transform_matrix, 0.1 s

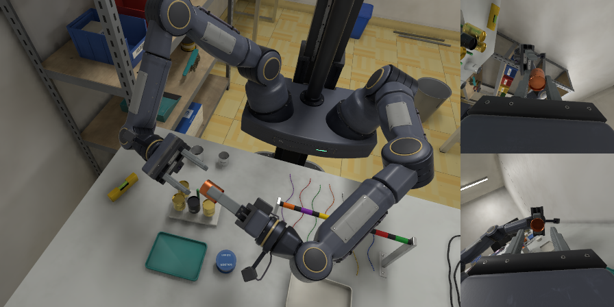R 535 -259 235, 47 87 18, 84 -37 -40, 54. L 566 -198 243, -37 -93 8, 40 -8 91, 32. Camera 864 -109 775, -61 -13 -78, -25 97 4
right matrix: 0.282 0.839 0.466 0.535 -0.339 -0.367 0.866 -0.259 0.897 -0.402 0.181 0.235; gripper: 0.054
left matrix: 0.840 0.400 -0.368 0.566 -0.367 -0.082 -0.927 -0.198 -0.401 0.913 0.077 0.243; gripper: 0.032

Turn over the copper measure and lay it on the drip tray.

right matrix: 0.282 0.839 0.466 0.537 -0.339 -0.367 0.866 -0.254 0.897 -0.403 0.181 0.236
left matrix: 0.840 0.400 -0.368 0.567 -0.367 -0.082 -0.927 -0.198 -0.401 0.913 0.078 0.243; gripper: 0.023
